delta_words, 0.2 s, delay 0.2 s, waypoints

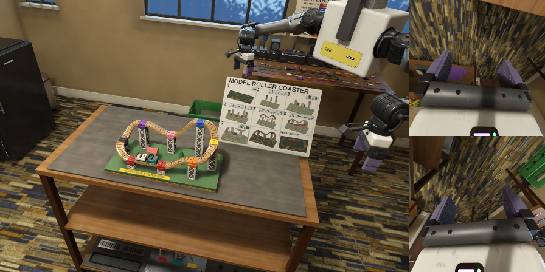R 242 572 1424, 0 100 -1, -53 1 85, 94. L 543 533 673, 0 100 0, 19 0 98, 94. Base. Camera 782, 4 58 81, 100 -6 0

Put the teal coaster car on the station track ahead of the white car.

R right 30 up 20 near 70 tipnear 7 cw 11 tipleft 1 close 40 L near 1 cw 1 B500500500
